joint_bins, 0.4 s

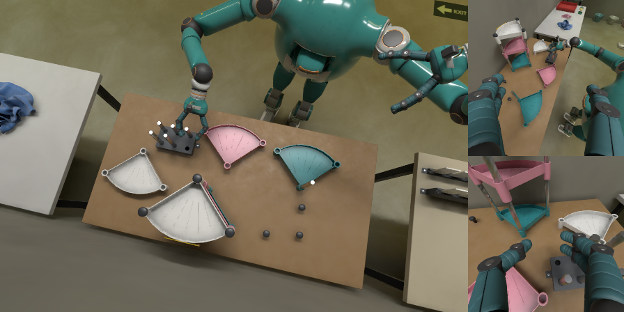R joints 44 62 -10 116 -140 67 -55, 613 -306 219, 83 10 -54, 13 -99 2, 44, tips 0 -31 146, 12 30 147, -12 30 147. L joints 95 79 4 107 -58 99 -74, 347 206 578, 41 -70 -58, -86 -50 0, 126, tips 0 75 145, 12 -74 147, -12 -74 147. Torso joints 442. Base. Camera 817 -18 1208, -19 -10 -98, -41 91 -1

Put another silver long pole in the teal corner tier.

116 133 139 113 109 130 147 90 128 128 128 128 128 128 128 128 128 128 128 128 128 128 128 128 255 128 128 128 128 128 128 128 128 128 128 128 128 128
